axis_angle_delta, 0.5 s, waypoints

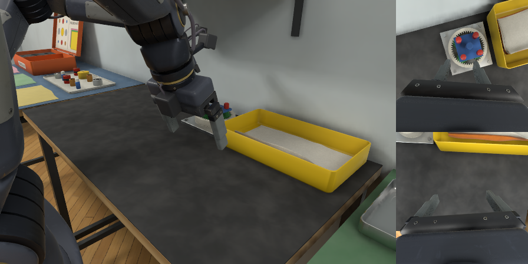R 402 -165 921, 38 3 -93, 9 -100 0, 110. L 602 35 911, 38 -17 -91, -39 -92 1, 52. Base. Camera 60 -515 1144, 64 65 -41, 71 -71 -1

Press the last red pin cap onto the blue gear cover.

right position: 0.0 0.0 0.0
left position: -7.8 5.1 1.0; rotation: 0.07 0.16 0.99 6.3; gripper: 11.0
base: 0.0 0.0 0.0
